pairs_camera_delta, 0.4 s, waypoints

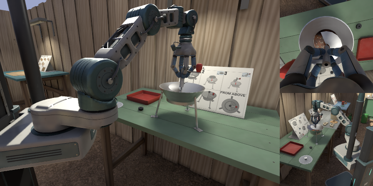R 223 -96 744, 0 96 29, 5 -29 96, 15, tips 0 -17 157, 17 0 157, 0 18 157, -18 0 157. Base. Camera 373, -1 -96 -29

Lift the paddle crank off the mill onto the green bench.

position x=+0 y=-43 z=-12 rotation rx=+0.0 ry=+9.1 rz=+2.6 grip=-15 thumb thumb_x=+0 thumb_y=+21 thumb_z=-13 index index_x=-30 index_y=+0 index_z=-20 middle middle_x=+0 middle_y=-31 middle_z=-21 ring ring_x=+31 ring_y=+0 ring_z=-21 | base forward=+0 left=+0 turn_left=+0.0
